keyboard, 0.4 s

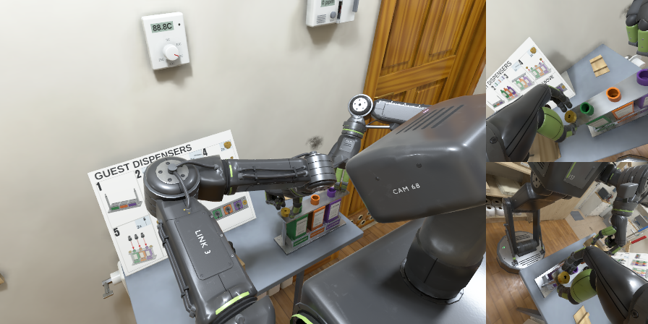R 275 574 687, -1 100 -1, -54 -1 -84, 30, tips 15 24 124, 24 69 125, 7 69 126, -10 40 66, -21 39 60. L 94 574 585, 0 100 0, 55 0 -84, 30, tips 15 -24 124, 24 -69 125, 6 -69 125, -10 -40 66, -22 -39 60. Base. Camera 1625, -2 58 82, 100 4 0

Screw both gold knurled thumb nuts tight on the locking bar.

R> f5 x13 thumb 0 6 0 index 0 -4 0 middle 0 -3 -1 L> f5 q2 x11 thumb 0 -2 0 index 0 4 0 middle 0 4 0
